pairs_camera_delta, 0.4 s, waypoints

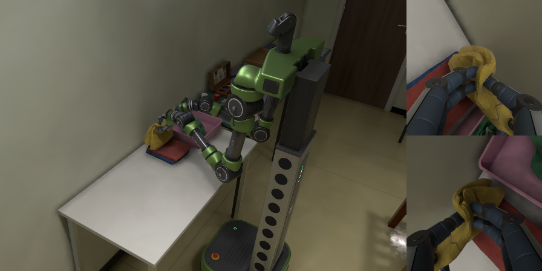R -175 -99 2170, -59 45 67, 81 35 47, 3, tips 0 -19 144, 12 1 145, -12 1 145. L -239 -43 2075, -59 45 67, -23 -89 40, 2, tips 0 18 145, 12 -2 146, -12 -1 145. Base. Camera 1328, 8 -83 -55

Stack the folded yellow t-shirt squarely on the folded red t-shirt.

R: position x=+54 y=+97 z=+22 rotation rx=+1.2 ry=-1.1 rz=-1.5 grip=-3 thumb thumb_x=+0 thumb_y=+21 thumb_z=-9 index index_x=+0 index_y=-15 index_z=-9 middle middle_x=+0 middle_y=-15 middle_z=-8 | L: position x=+54 y=+96 z=+22 rotation rx=-1.2 ry=+1.0 rz=+1.6 grip=-2 thumb thumb_x=+0 thumb_y=-24 thumb_z=-11 index index_x=+0 index_y=+18 index_z=-10 middle middle_x=+0 middle_y=+15 middle_z=-8 | base forward=+0 left=+0 turn_left=+0.0
